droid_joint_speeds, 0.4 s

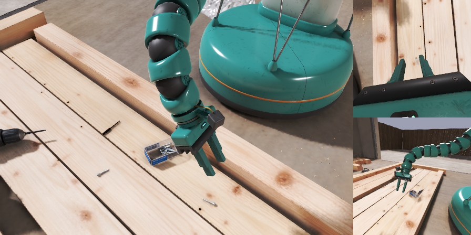R joints -23 15 0 10 31 -26 100, 614 199 193, -8 52 -85, 99 15 0, 37. Torso joints 197. Camera 975 429 749, -52 -49 -70, -69 73 -1

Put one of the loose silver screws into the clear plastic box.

[-0.14, -0.01, 0.09, 0.02, 0.12, -0.01, 0.02, 0.67, -0.053]
